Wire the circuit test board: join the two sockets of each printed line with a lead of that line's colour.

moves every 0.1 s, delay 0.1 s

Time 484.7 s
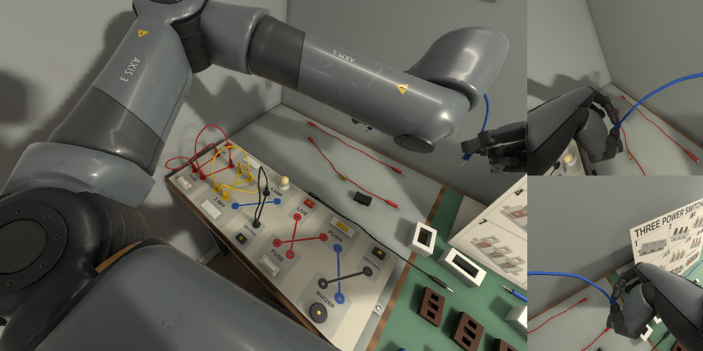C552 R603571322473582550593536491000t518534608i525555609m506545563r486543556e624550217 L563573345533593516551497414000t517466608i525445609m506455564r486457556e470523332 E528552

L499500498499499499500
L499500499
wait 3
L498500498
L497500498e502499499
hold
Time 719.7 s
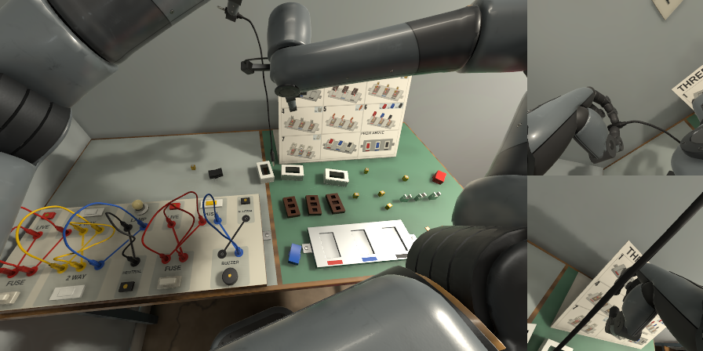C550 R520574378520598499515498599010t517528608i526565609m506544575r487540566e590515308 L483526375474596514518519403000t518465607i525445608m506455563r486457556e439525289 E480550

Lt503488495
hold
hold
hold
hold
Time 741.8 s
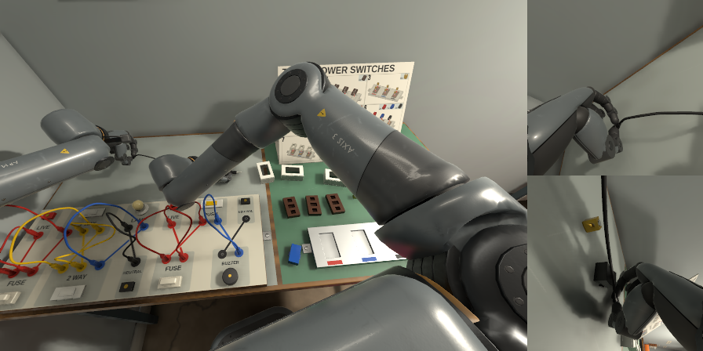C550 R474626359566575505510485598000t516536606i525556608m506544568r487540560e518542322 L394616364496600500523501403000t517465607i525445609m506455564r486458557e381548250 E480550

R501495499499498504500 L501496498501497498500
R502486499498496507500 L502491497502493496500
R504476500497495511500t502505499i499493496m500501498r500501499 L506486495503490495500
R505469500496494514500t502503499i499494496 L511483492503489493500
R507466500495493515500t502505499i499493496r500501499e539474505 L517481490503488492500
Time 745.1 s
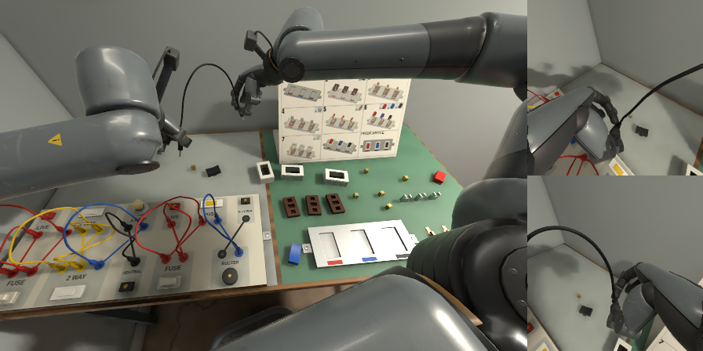C550 R484572365460587471460512591000t518534608i525556608m506545563r486543557e594522309 L453575337536588533590478462000t518466608i525445608m506455563r486457557e386539258 E480550

B488500500
R501500497 B473500500
R502498494501500501500 B459500500
B449500501
B443500501
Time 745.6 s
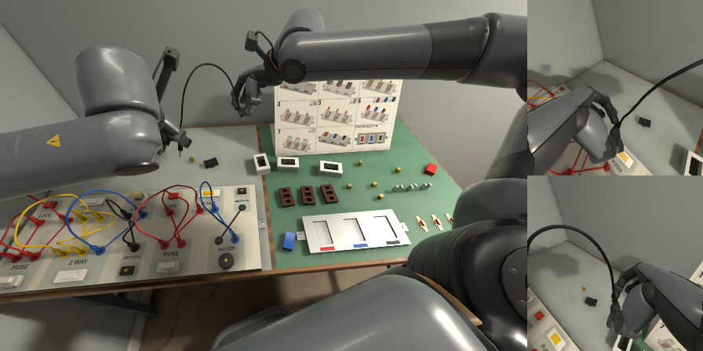C550 R485573364460587470460513591000t518534608i525556608m506545563r486543557e595522308 L454576336536588532590477462000t518466608i525445608m506455563r486457557e386538257 E480550

B441500501
B443500500
Lt500495498i500504498 B451500500
B463500500
B477500500
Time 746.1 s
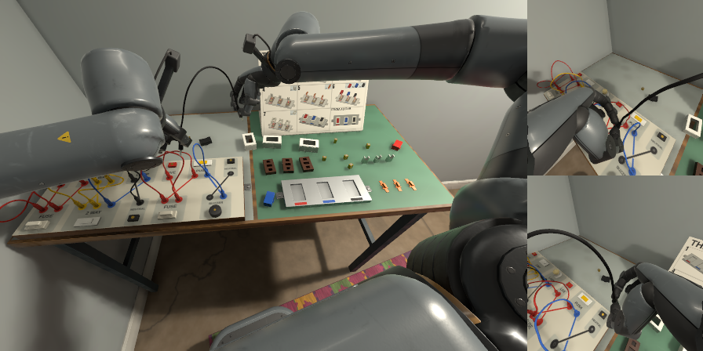C549 R483572369460587471460511591000t518534608i525556608m506545563r486543557e591523317 L452576341535588533590478462000t517466608i525445608m506455563r486457557e384540265 E480550

B491500500
hold
hold
hold
hold
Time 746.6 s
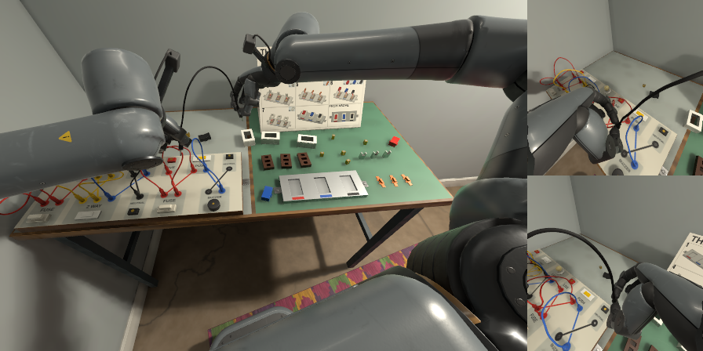C549 R483573369460587471460512591000t518534608i525556608m506545563r486543557e591523313 L452576341536588533590478462000t517466608i525445608m506455563r486457557e385540261 E480550

hold
hold
hold
hold
R500506502497499501500 L502500500503501498500
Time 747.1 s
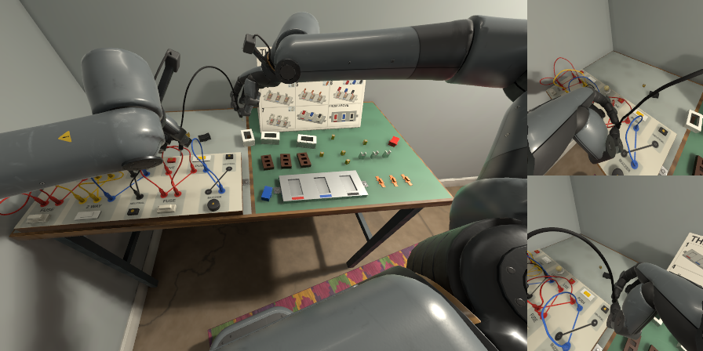C549 R483573369460587471460512591000t518534608i525556608m506545563r486543557e591523314 L452576341536588533590478462000t517466608i525445608m506455563r486457557e385540262 E480550

R500513503493498503500 L506499499507503495500
R500529508490496505500 L509501499510503494500
R499544512488495505500 L510505498511503494500
R500551515488495505500 L509515497512504494500
R500550514489495505500t500504498 L507526495512504495500
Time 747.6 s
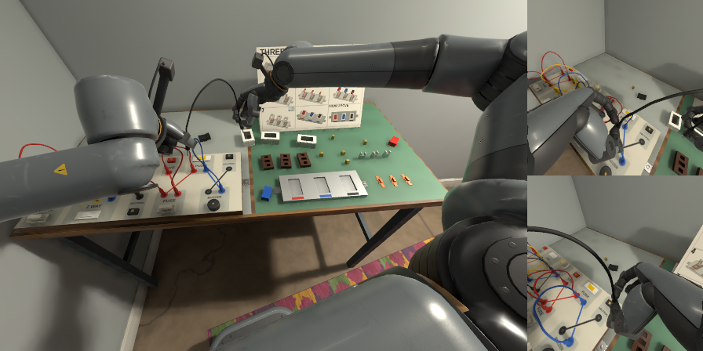C549 R483587372457578455453523585000t518534608i525556608m506545563r486543557e588529318 L456577341545578544586477454000t517466608i525445608m506455563r486457557e382544258 E480550

R500543510490495504500 L504539493512503495500t501494497i500505497e493535483
R500534508491495504500i499495497 L501548493512503496500t501496498i500504498e495552478
R500524506493496503500t501506498i499494496 L500552495510503496500t501494497i500505497e500562474
R501516503494496502500t501503499i500496497 L500551497509502497500t501495498e505562472
R501508502495497502500 L500542498507501498500t501494498i499506497e508549475
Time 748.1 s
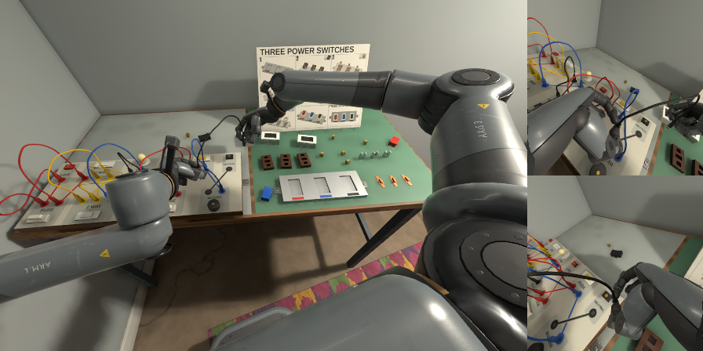C549 R483605377457566438444534575000t517534607i525556608m506545563r486543557e580544326 L458600338553564555581481444000t517466608i525445608m506455563r486457557e380567247 E480550

R500505500496498501500 L500530498505501499500t502492497i500507497e508533481
R500502500498499501500 L500516499t501493497i499506497e505517489
L500506500t501495498i500505498
hold
hold
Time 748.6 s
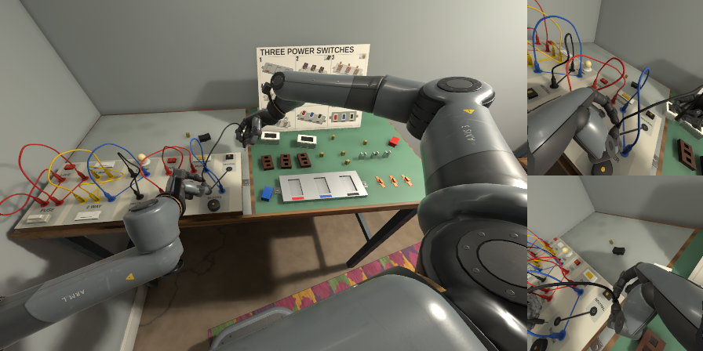C549 R483607377457562434441536572000t517534607i525556608m506545563r486543557e577548327 L458610337555560558580483442000t516466608i525445609m506455563r486457557e383583239 E480550

hold
hold
R500501501
R501501502 L500500501
hold
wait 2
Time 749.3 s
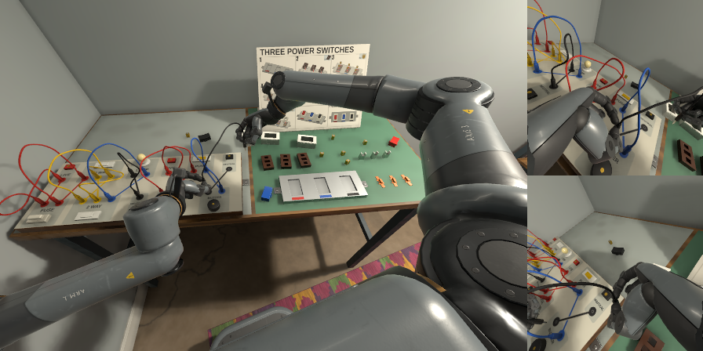C549 R483607378457562434441536572000t517534607i525556608m506545563r486543557e577548327 L458610338555560558580483442000t516466608i525445609m506455563r486457557e383583239 E480550

L502505504501500500500t502494497i500506496e505509502
L505510508e510518502
R500501500 L504511506t502493497i500507496e508514500
L500509501
L498507498
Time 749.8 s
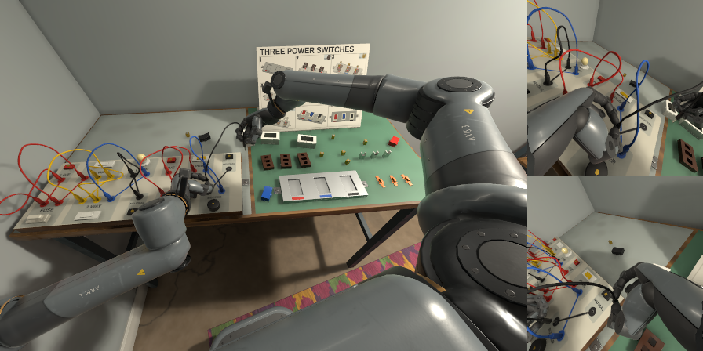C549 R483607378457562434441536572000t517534607i525556608m506545563r486543557e577548327 L460613340555560559580483442000t517466608i525445609m506455563r486457557e386588239 E480550

L498506497
L498505498
L498505499500500501500
L498503499
L498502498499500501500
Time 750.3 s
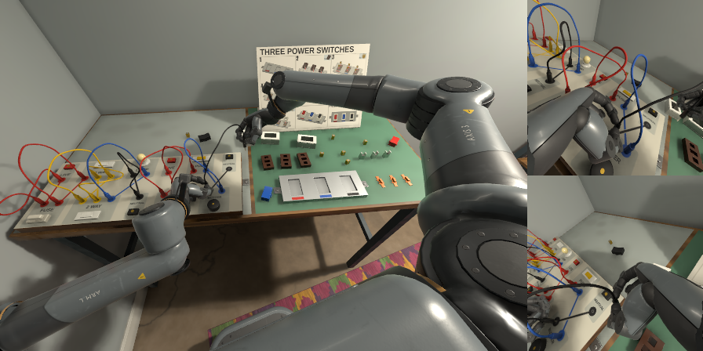C549 R483607378457562434441536572000t517534607i525556608m506545563r486543557e577548327 L459616339554560559580484442000t517466608i525445609m506455563r486457557e386589238 E480550

L498501498495500505500
L499500498492500509500
L500500499490500511500
L500500499491500510500
L500500499494500506500
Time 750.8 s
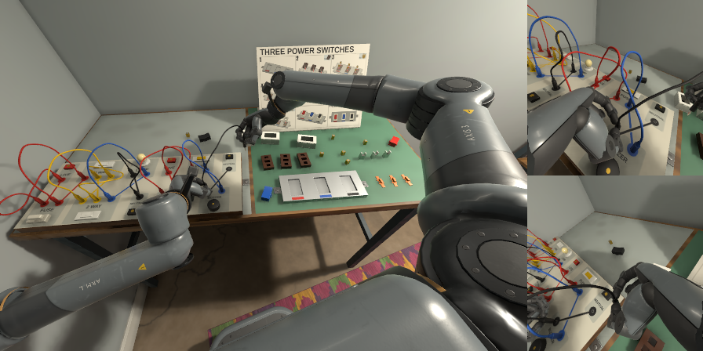C549 R483607378457562434441536572000t517534607i525556608m506545563r486543557e577548327 L457616338545573551582488444000t517466608i525445609m506455563r486457557e386587243 E480550

hold
L500501500
hold
hold
hold
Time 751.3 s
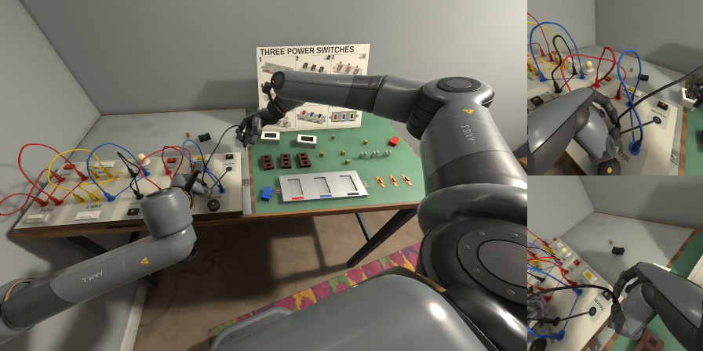C549 R483607378457562434441536572000t517534607i525556608m506545563r486543557e577548327 L458616338543577548582489445000t517466608i525445609m506455563r486457557e387586246 E480550

hold
L500502500
Le498496502
hold
hold
hold
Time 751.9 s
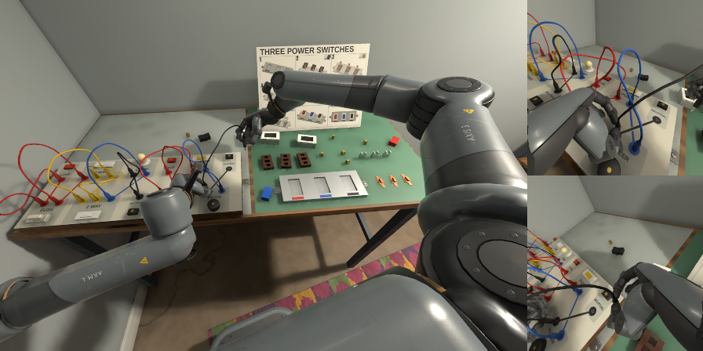C549 R483607378457562434441536572000t517534607i525556608m506545563r486543557e577548327 L458616338543576548582489445000t517466608i525445609m506455563r486457557e387585246 E480550

L500503501501500499500t502489495i499509495m500500501
L500505501502500498500t502487493i499511493
L500506500502500498500t502485492i499512492
L499507500t503483491i499514490
L499506500t504481489i499516488m500500499
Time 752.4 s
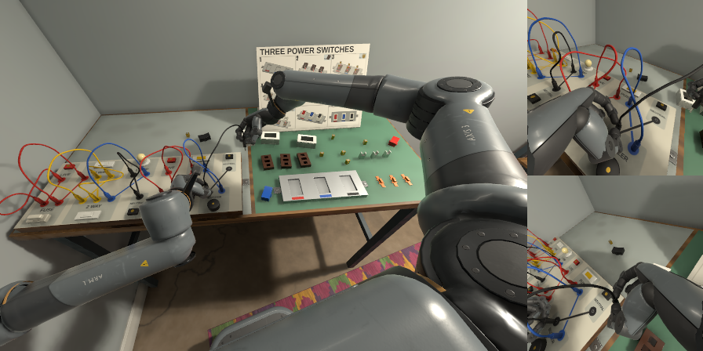C549 R483606378457562434441536572000t517534607i525556608m506545563r486543557e577548327 L458616338545574550582488444000t516466608i525445609m506455564r486457557e386586245 E480550

Lt505478487i499518487
Lt506476485i499520486
Lt506474483i498521484
hold
Lt507473482
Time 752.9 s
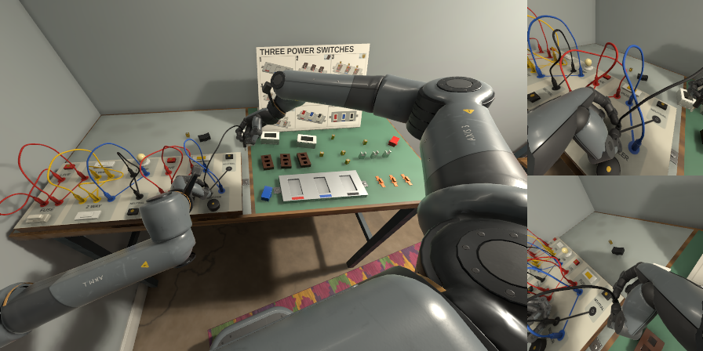C549 R483606378457562434441536572000t517534607i525556608m506545563r486543557e577548327 L458617338545574550582488444000t515466609i525446608m506455563r486457557e386586245 E480550

hold
Lt507475484i499519486
L499502501t503488494i499509495
L499501501t500501500i500499500
L499500501499500501500
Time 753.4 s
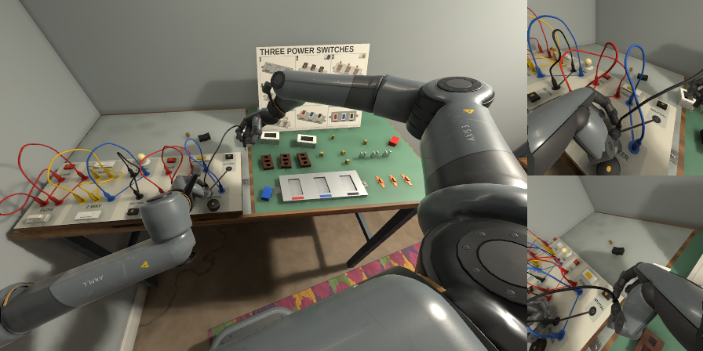C549 R483606378457562434441536572000t517534607i525556608m506545563r486543557e577548327 L458617338545574550582488444000t515466609i525446609m506455563r486457557e386586245 E480550

L500499500498500503500t500502500i500498500
L501497500495500506500t500503500i500497500
L502496501491500509500t501504499i501494500m500501502r500501502
L502495501489500511500t501502499m500500506r500502506
L502495501489500512500t501501499m500500506r500503507
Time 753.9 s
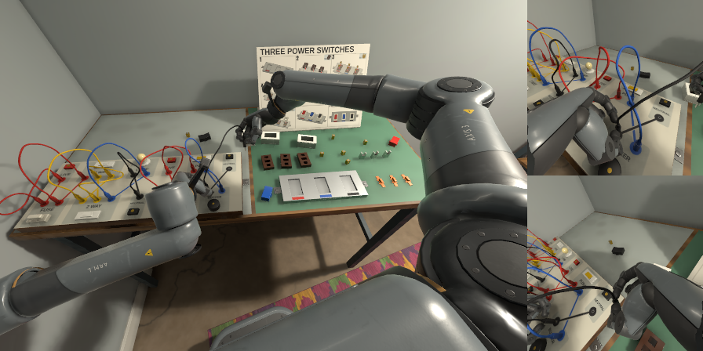C549 R483606378457562434441536572000t517534607i525556608m506545563r486543557e577548327 L458616338537583542583491445005t516470608i525441608m506456564r487458558e388585250 E480550

L502495501489500512500t501499500m500500506r500502506e510487528
L502495501489500512500t501499500i500499501m500500506r500501504
L502495501489500512500
L502495501489500511500i500499500m500500503
L501497501492500508500r500500501
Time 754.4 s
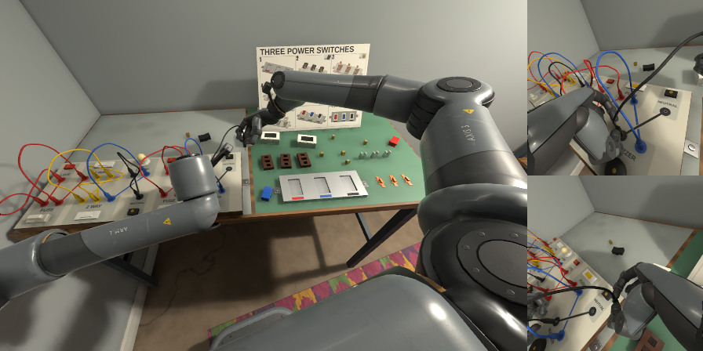C549 R483607378457562434441536572000t517534607i525556608m506545563r486543557e577548327 L458613338516596523585498447005t517469608i525439609m506456574r487460566e394580264 E480550

hold
L500501500
hold
Lt500499500i500501500
Lt500495500i499505500
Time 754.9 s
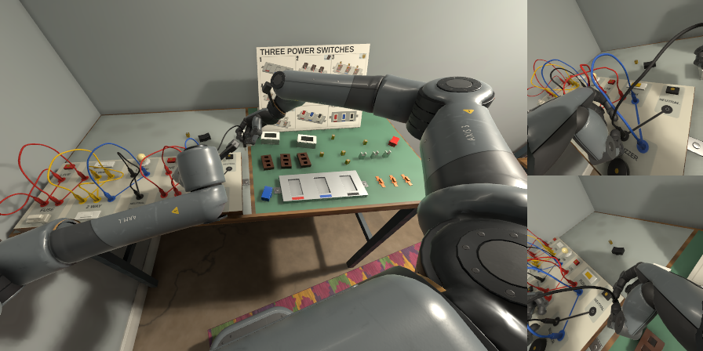C549 R483607378457562434441536572000t517534607i525556608m506545563r486543557e577548327 L458612338512598518585500447005t517469608i525438609m506456575r487460567e397578269 E480550

L501501500
Lt500496500i499505500
Lt500497500i499505500
Lt500497500i499505500
Rt502503499 Lt500496500i499505500
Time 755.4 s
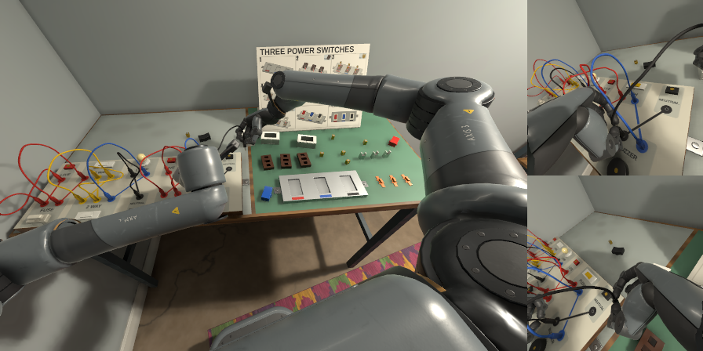C549 R483607378457562434441536572000t517534607i525556608m506545563r486543557e577548327 L458612338512598518585500447000t517463608i525446609m506456575r487460567e397578269 E480550

L500503500t500496499i499505499
L500505500t500495499i499505498
L500508500t501493496i499506496
L500510500t503484491i499514490m500500497r500500498
L500512500t505477484i499521483r500500497
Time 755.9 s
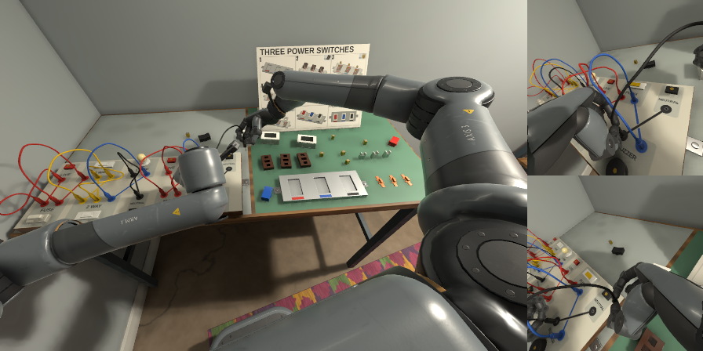C549 R483607378457562434441536572000t518534607i525556608m506545563r486543557e577548327 L458613339512598519585500447000t517462608i524449609m506456574r487460566e397579269 E480550

L500514500t505476484i498522483m500500497r500500497
L500516500m500500497r500500497
L500519500i498521484m500500497r500500497
L500516501m500500497r500500497
Lm500500497r500500497
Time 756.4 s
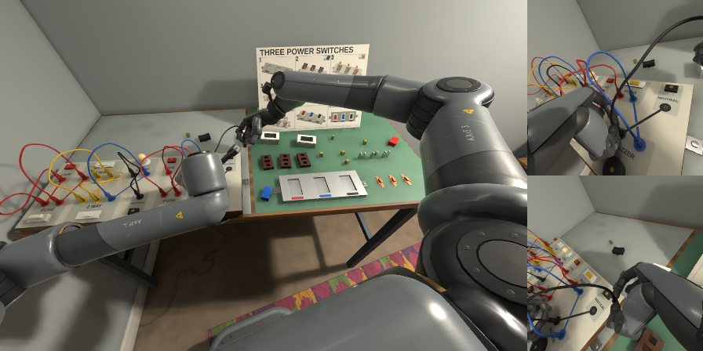C549 R483606378457562434441536572000t518534607i525556608m506545563r486543557e577548328 L458615339512597520585501447000t517461607i524449607m506456569r487460561e397580269 E480550

Lm500500497r500500497
Lm500500497r500499498
Lm500500497r500499498
L499510500t504481488i499516488m500500499r500499500
L499503500t502494496i500503496m500500505r500501504e498496501
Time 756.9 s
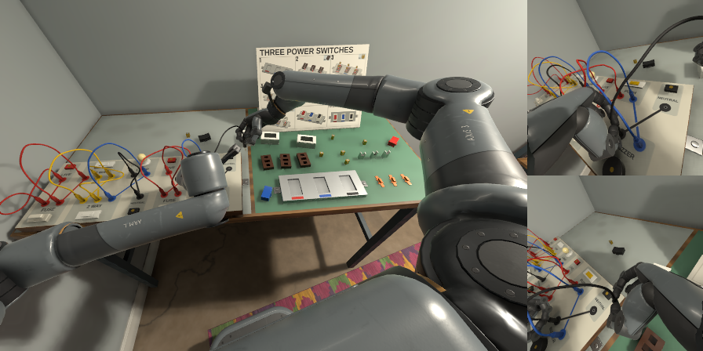C549 R483606378457562434441536572000t518534607i525556608m506545563r486543557e577548328 L458615339512597520585501447000t517461606i524449607m506456564r487459558e397580269 E480550

R499502501 L497498498501499499500t500507500i501490501m500500506r500502507
L493494494506498498500t500511501i501486502m500500506r500501506
R499497498501501499500 L490490492510497496500t500512502i501486502m500500506r500499505
R498493496503503499500 L489490491513496495500t500507501i501493501r500499503
R495491495505505500500 L489491493514495496500t500502500i500499500
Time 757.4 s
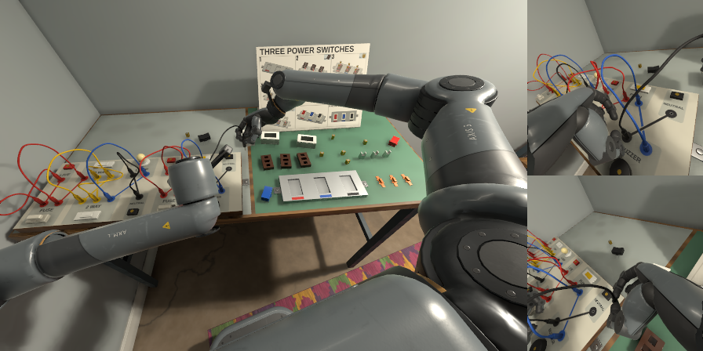C549 R483606377457563435442536573000t518534607i525556608m506545563r486543557e577547327 L456612336515594530586502450010t517472607i526435609m506456573r487460566e394579264 E480550

R493490493505506500500e510483494 L491493495514495496500
R491490490505506501500e509482494 L492495496514495495500t500499500
R488491488505506501500e507482494 L493496496515494495500
R487493485505505501500 L493496496515494496500
R486495484505505502500 L494496497515494496500
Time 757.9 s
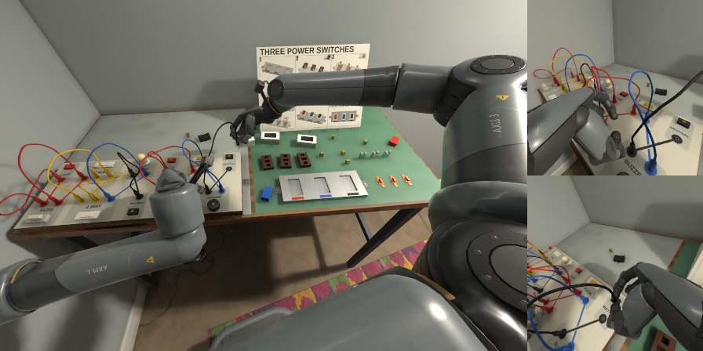C549 R477600372450568446450528582000t518534607i525556608m506545563r486543557e582539324 L451607335518581556591507460010t517472607i526435609m506456575r487460567e388581254 E480550

R487499484504505503500 L495497496514494496500e501514485
R488503483504504503500 L496497495514494497500e504521482
R490509484503504503500 L497498495515494497500e507523483
R491514485502504504500 L498499496515494497500e508523484
R494520489502503505500 L498500498511495497500e508518487
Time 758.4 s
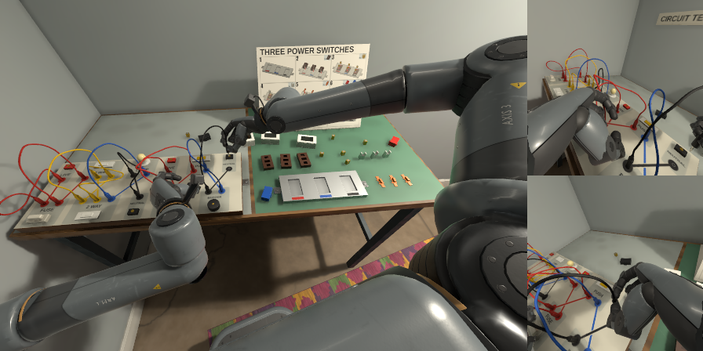C549 R471601364442568456456520588000t518534607i525556608m506545563r486543557e583533322 L448604333515561578596510473010t517472607i526435609m506456575r487460567e389590245 E480550

R496523493502502505500 L499501499506497498500e506512491
R499518496t501504499i500495497 L500502500503499500500
Rt501506499i500494497
R500501501t501504499i500496498
hold
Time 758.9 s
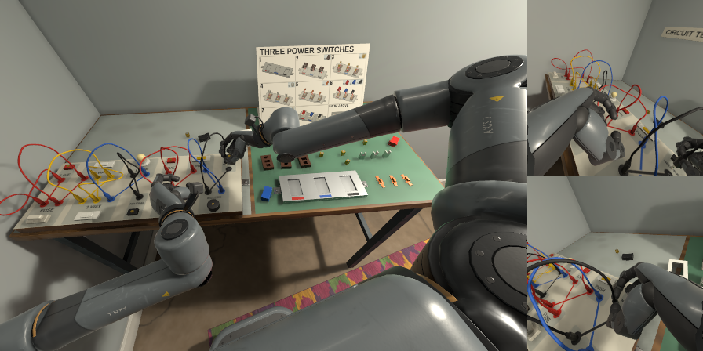C549 R469609361438566458457516589000t517534607i525556608m506545563r486543557e584539323 L448604332513554583597511478010t517472607i526435609m506456575r487460567e392596241 E480550

Ri500495497
hold
hold
hold
R502505500499500500500
R504508501t501505498i500494496
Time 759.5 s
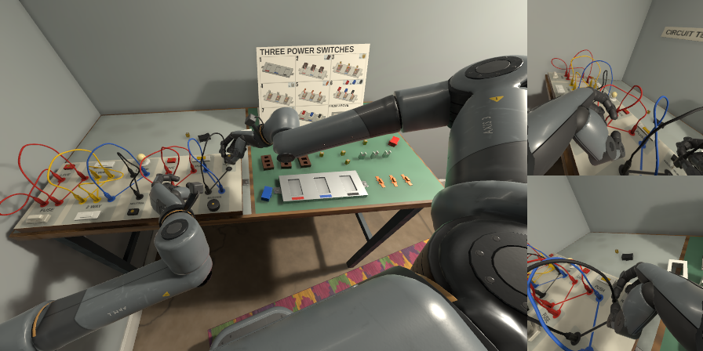C549 R469609361438566458457516589000t517534607i525556608m506545563r486543557e584539323 L448604333513554583597511477010t517472607i526435609m506456575r487460567e392596241 E480550

R503509501
R501509501499500499500
R500508502
R499506502
R499504501501500500500
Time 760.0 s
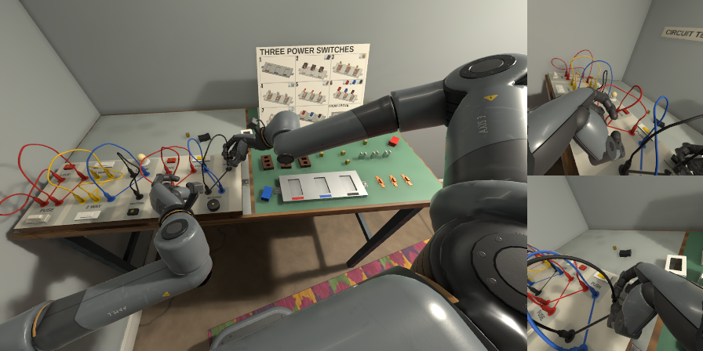C549 R471613362438566457457518589000t517534607i525556608m506545563r486543557e583539324 L448604333513554583597511477010t517472607i526435609m506456575r487460567e392596241 E480550

R500504499502500499500
R501503499505500493500
R500500500508500489500
R500500500506500492500
R500501500
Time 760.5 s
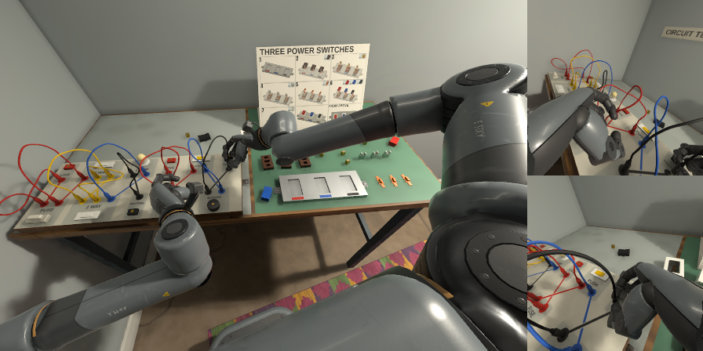C549 R471614362445574462458515590000t517534607i525556608m506545563r486543557e584542324 L448604333513554583597511477010t517472607i526435609m506456575r487460567e392596241 E480550

hold
hold
hold
R500503499499500501500t501507498i499492496
R500504499499500502500t502510496i499489494
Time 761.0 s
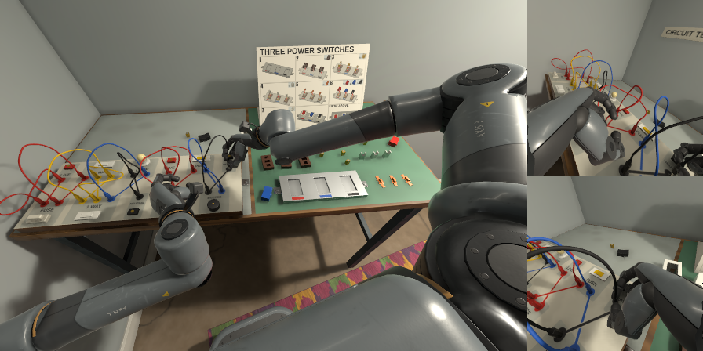C549 R471614362446576463459514590000t517534607i525556608m506545563r486543557e584542324 L448604333513554583597511477010t517472607i526435609m506456575r487460567e392596241 E480550

R500506500i499489493
R500506500t503512495i499487492
R500506500t504514493i499485490
Rt504517492i499483489
Rt505519490i499482486
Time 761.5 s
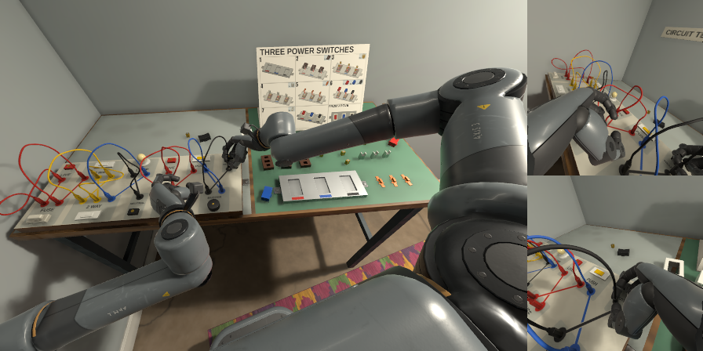C549 R471615363445575462458514590000t516535607i525556609m506545563r486543557e584543324 L448604333513554583597511477010t517472607i526435609m506456575r487460567e392596241 E480550

Rt505521488i498480484
Rt506523487i498478482
hold
hold
Rt507522488i498479483
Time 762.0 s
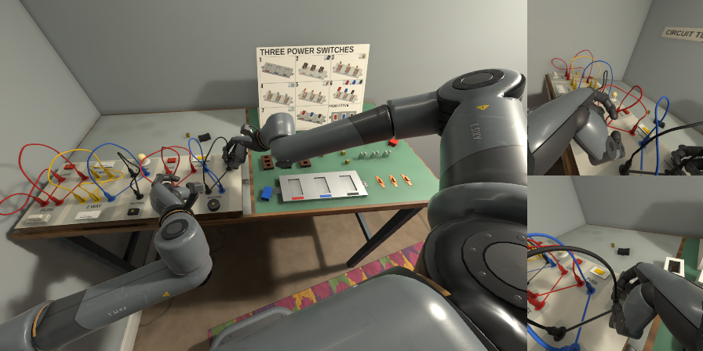C549 R471616362445574462458514590000t515536607i525555609m506545563r486543557e584544324 L448604333513554583597511477010t517472607i526435609m506456575r487460567e392596241 E480550

R501501501t503511495i499489493
Rt500499500i500499500
R500500501501500499500i500501500
R500499501503500496500t500498500i500502500
R500497500506500492500t500498500i500502500
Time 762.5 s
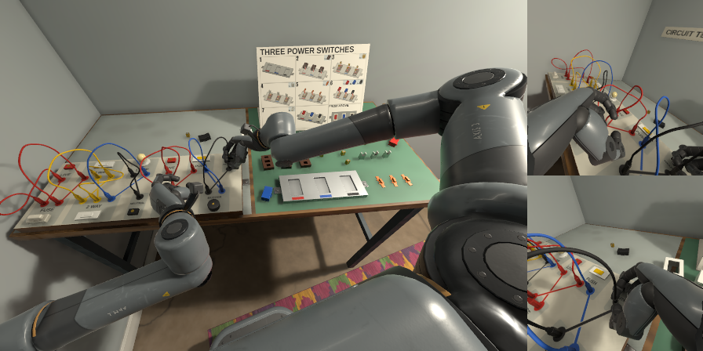C549 R471615362446575463458514590000t514534607i525556610m506545563r486543557e584543324 L448604333513554583597511477010t517472607i526435609m506456575r487460567e392596241 E480550

R499495499509500490500t500497500i500503499
R499494498510499488500
R499495499510500487500t502499500i501504499m500499505r500499504
R499495499510500488500i500503500m500500506r500498506
R499495499510500488500t502500500m500500506r500498507
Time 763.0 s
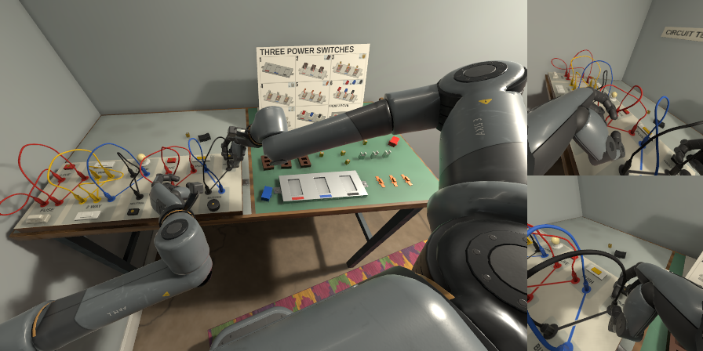C549 R471613363462589476461508592005t515531607i525560609m506544565r487542557e582541325 L448604333513554583597511477010t517472607i526435609m506456575r487460567e392596241 E480550

R500496499510500487500m500500506r500499505e488486504
R500496499509499488500m500499505r500500504e487488504
R499498500505499493500e493493502
Rm500500502
hold
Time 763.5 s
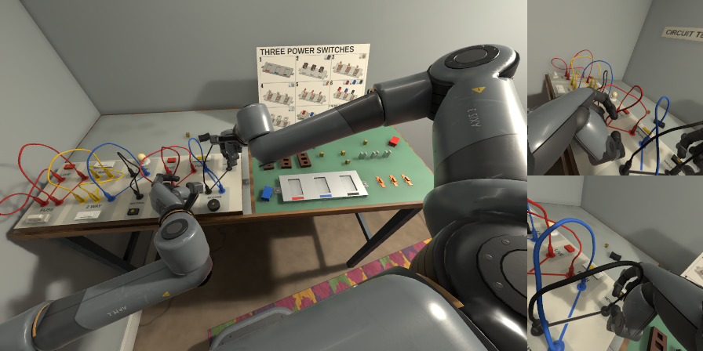C549 R472611363481598491461501592005t516531607i525562609m506543574r487540566e576537327 L448603333513554583597511477010t517472607i526435609m506456575r487460567e392596241 E480550

hold
Rt501502500i500498500
R500503499t501504501i500495500
hold
Rt500503500i499495500
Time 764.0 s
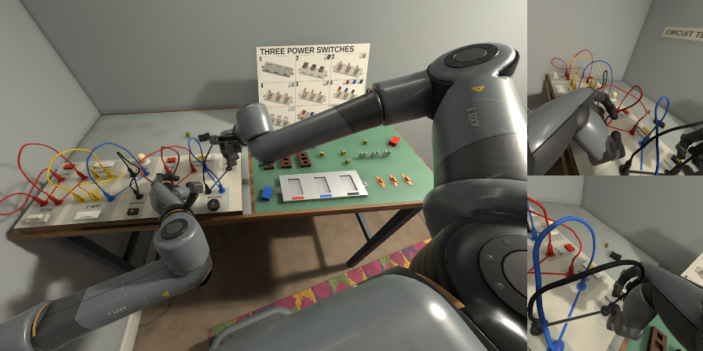C549 R472611363481598491461501592002t517533607i525560609m506544575r487541566e576537327 L448603333513554583597511477010t517472607i526435609m506456575r487460567e392596241 E480550

Rt500503500i500495500
R500502500t500503500i500495500
R500503500t500503500i500495500
R500505500t500504500i500498500
R500508500t501505498i500495497
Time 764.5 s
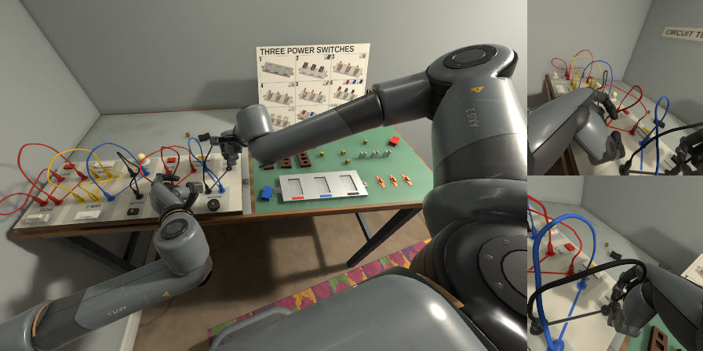C549 R472611363481598491461501592000t517536608i524553609m506544575r487541566e576537327 L448603333513554583597511477010t517472607i526435609m506456575r487460567e392596241 E480550

R500511499t503515492i499486490m500500497r500500498
R500513499t504523485i498479483r500500497
R501515499t505525483i498477481m500500497
R501516500m500500497r500500497
R501516499t506525484m500500497r500500497
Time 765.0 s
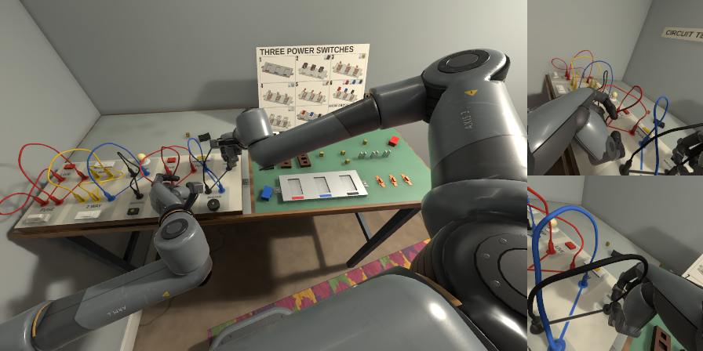C549 R471613363480598491461500592000t516537608i524553609m506544572r487541564e575539328 L448603333513554583597511477010t517472607i526435609m506456575r487460567e392596242 E480550

R501517499m500500497
Rm500500497r500500497
hold
Rm500500497r500501497
R501515499i498477482
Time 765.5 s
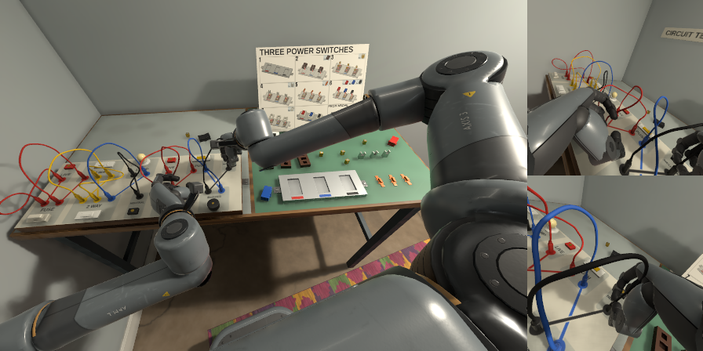C549 R471613364480598492461500592000t516537607i524553609m506544567r487541559e575539328 L448603333513554583597511478010t517472607i526435609m506456575r487460567e392596242 E480550

R501509499t504518490i499484488m500500501r500500501 Le503503498
R501502499t502503497i500499496m500500506r500499505 L499501502499500500500e505506496
R503499501498501499500t501492500i501510500m500500509r500499505 L500500501496502501500e505507496
R505495503497501499500t501490501i501512500r500500506 L501497500492504502500e505508496
R508489505496501498500t500490501i501511501r500500505 L501493500488507503500e505505499
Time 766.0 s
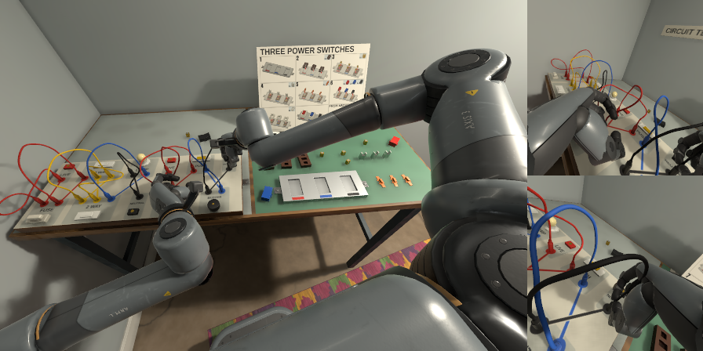C549 R472613362481598490461502592000t517536606i525555607m506544571r487540562e576538327 L448603332514556581597511476010t517472607i526435609m506456575r487460567e394598239 E480550

R511486506495501497500t500496500i500504500 L500490501486508504500
R512484507494502496500 L498488501485509504500
R513481506494502496500i500499500 L497486502484509504500
R514479503495502496500 L494483501485509504500
R515477502495502495500 L492481499485510504500
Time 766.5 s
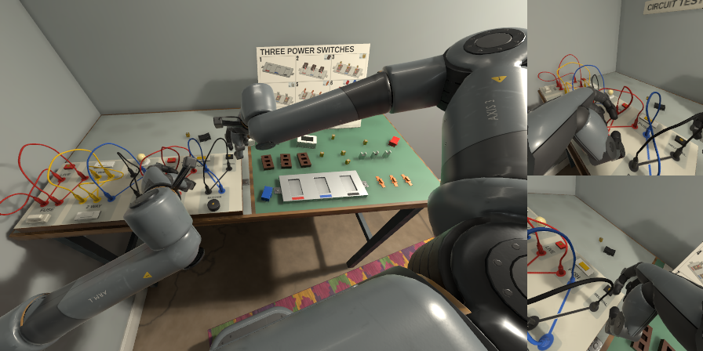C549 R478605366486597481464513593010t517528607i526565608m506544575r487540567e578531325 L447598333520577561591508459010t517472607i526435609m506456575r487460567e393597243 E480550

R517475500495502495500e505481491 L488480498485511504500
R518474499495502495500 L484479497486511504500e485474508
R520473498495502495500 L479478495486511504500e483471504
R521472496496503495500 L475477493486511504500
R523471494496504494500 L471477492487512504500
